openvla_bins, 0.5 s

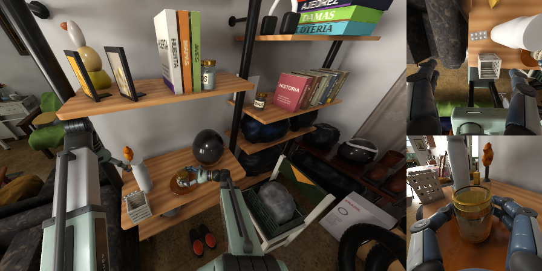R -119 241 804, -98 7 19, 12 -57 81, 63, tips 0 -42 145, 12 38 147, -12 38 147. L -411 173 590, 0 82 58, 90 -25 35, 126, tips 0 75 145, 12 -74 147, -12 -74 147. Camera 735, 0 -82 -57

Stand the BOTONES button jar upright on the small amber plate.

128 132 131 128 128 128 119 128 105 133 128 147 131 128 147 131 128 128 128 128 128 128 255 128 128 128 128 128 128 128 128 128
